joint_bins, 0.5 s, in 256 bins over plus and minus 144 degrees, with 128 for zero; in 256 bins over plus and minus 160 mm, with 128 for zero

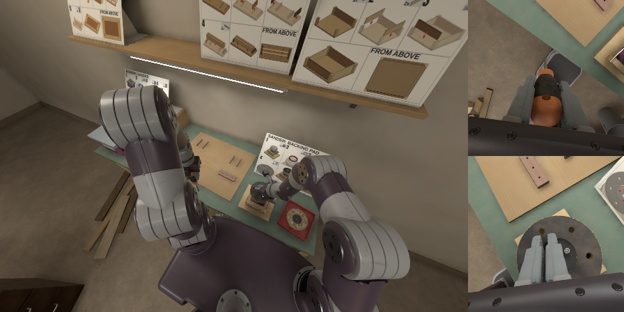R joints -26 33 54 85 132 29 11, 402 66 188, 24 51 -82, 90 -43 0, 8. L joints 39 -5 32 126 0 27 165, 251 345 364, 1 0 -100, 41 -91 0, 33. Torso joints 964. Base. Camera 10 33 972, 55 25 -80, 42 -91 0

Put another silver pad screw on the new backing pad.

128 129 128 127 128 128 127 15 128 128 128 128 128 128 128 1 128 128 128 128
